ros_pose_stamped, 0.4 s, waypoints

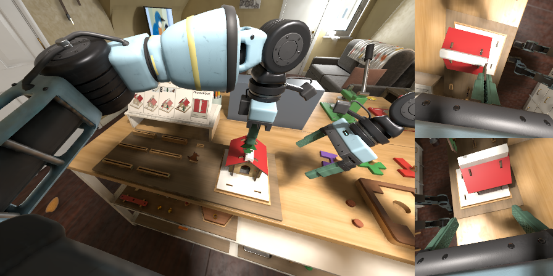R 538 -188 956, 0 57 -82, 100 -1 -1, 110. L 505 -21 1018, 0 0 -100, -100 1 0, 3. Base. Head 15 42. Camera 211 22 1267, 72 19 -67, 26 -97 0
right_pose: {position: {x: 0.5375, y: -0.1876, z: 0.9564}, orientation: {x: -0.677, y: -0.672, z: -0.211, w: 0.214}}
right_gripper: {position: 0.1099}
left_pose: {position: {x: 0.5055, y: -0.0206, z: 1.0184}, orientation: {x: -0.705, y: 0.709, z: -0.001, w: 0.001}}
left_gripper: {position: 0.0034}
base: {forward: 0.0000, left: 0.0000, turn_left: 0.000}
head: {pan: 0.262, tilt: 0.733}

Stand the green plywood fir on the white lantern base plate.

right_pose: {position: {x: 0.5375, y: -0.1877, z: 0.9564}, orientation: {x: -0.678, y: -0.671, z: -0.211, w: 0.213}}
left_pose: {position: {x: 0.4674, y: -0.0774, z: 0.9742}, orientation: {x: -0.705, y: 0.710, z: -0.002, w: -0.001}}
left_gripper: {position: 0.0000}
base: {forward: 0.0000, left: 0.0002, turn_left: 0.000}
